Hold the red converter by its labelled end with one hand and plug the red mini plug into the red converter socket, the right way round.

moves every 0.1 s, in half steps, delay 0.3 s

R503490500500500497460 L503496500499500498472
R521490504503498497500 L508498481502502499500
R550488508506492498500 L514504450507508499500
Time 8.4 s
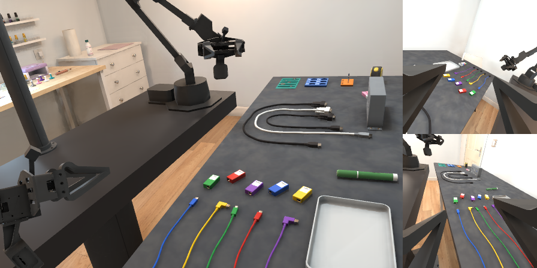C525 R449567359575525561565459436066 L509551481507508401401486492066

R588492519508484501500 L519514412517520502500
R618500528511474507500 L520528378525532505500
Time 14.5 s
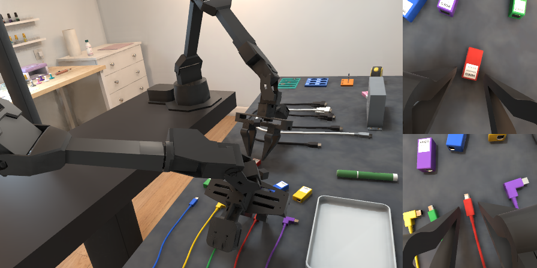C525 R515612376523589539586501448026 L522610429478592469420501560038

hold
R504490505500500497474 L497498497499500498462
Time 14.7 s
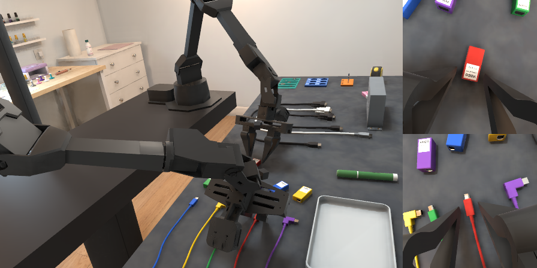C525 R515612376523589539586501448025 L521612429478592469420501560038

hold
hold
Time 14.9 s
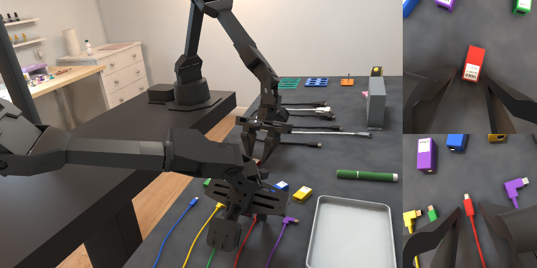C525 R515612376523589539586501448025 L521612429478592469420501560038

hold
R503482503502500496500 L499490496500498500500
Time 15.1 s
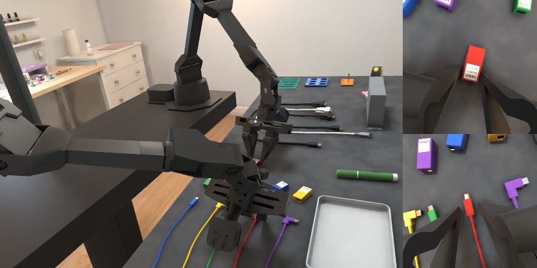C525 R515612376523589539586501448012 L521612429478593469420501560021

R499444493506492495500 L500452487495494504500
R492404481511482491500 L501410476492488509500
R486370470520464484500 L494378461489476522500
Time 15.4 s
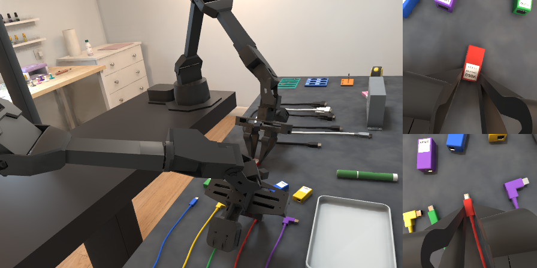C525 R515612376523589539586501448010 L521612429478593469420501560021

R485342463531452472500 L489360445486462534500
R485338463540446460500 L478376441489454547500
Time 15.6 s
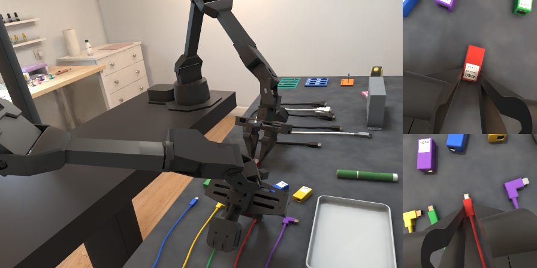C525 R514612376523589540586501449010 L521612429478593469419500558021

R481352461542446453500 L469402440493454555500
R478368464543450445500 L465422438497456559500
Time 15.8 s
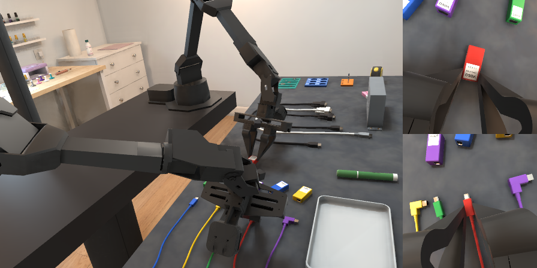C525 R512610374518588544590503457010 L520608428474591469416495555021

R479376465542458438500 L462436438500458564500
R481384464540468429500 L458450436503460567500
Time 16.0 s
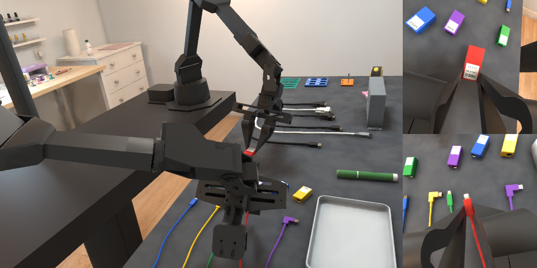C525 R510601371516582555596500472010 L518600425467587465411484544021

R484390464537478421500 L456454433504462569500
R483394463531488418500 L456452430503466570500
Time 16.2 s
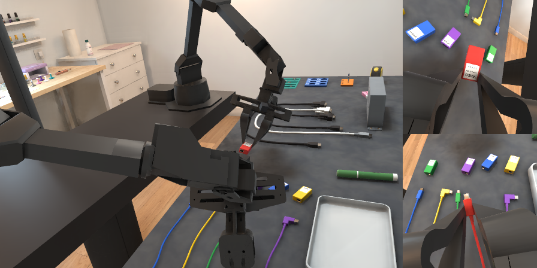C525 R507595368516573566599491487010 L515594420458581460410470532021

R485400463526498415500 L455450426503470570500
R484404464518508414500 L457450424501474571500
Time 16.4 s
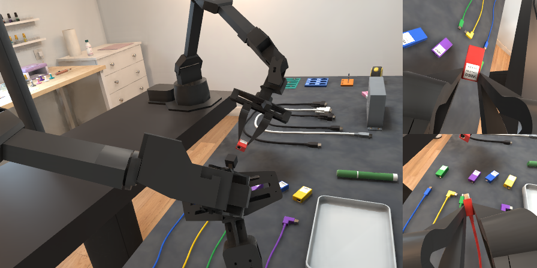C525 R505589365520559578596471498010 L510590415447571455416449519021

R482408465512516413500 L457450422502476573500
R481412467503524415500 L457454419502482576500
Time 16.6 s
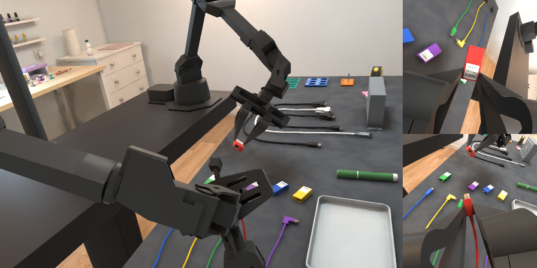C525 R503586363525551583590457499010 L508588411441564451423438512021

R482418468494530417500 L458456416502486576500
R481422474487536420500 L459458412501490577500
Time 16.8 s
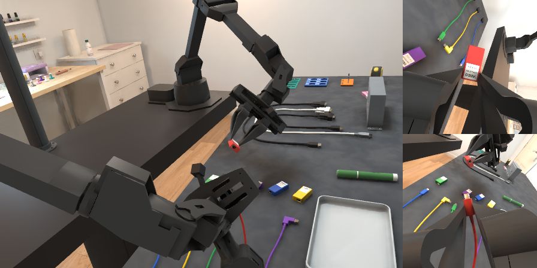C525 R501583361534539585579438497010 L504586406433553447436424505021

R481426480481538425500 L463460409501494577500
R481434487476538435500 L468464413501500571500
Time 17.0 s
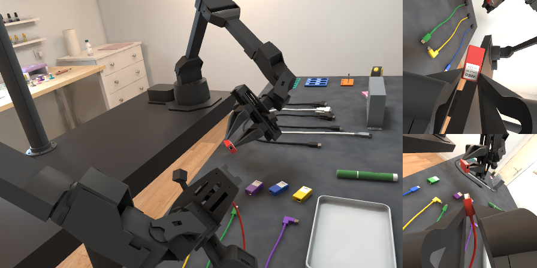C525 R499580359545529584563423493010 L501583400428540444452412500021

R484440493474536446500 L476468416499502562500
R489446499480530460500 L486474426497502544500
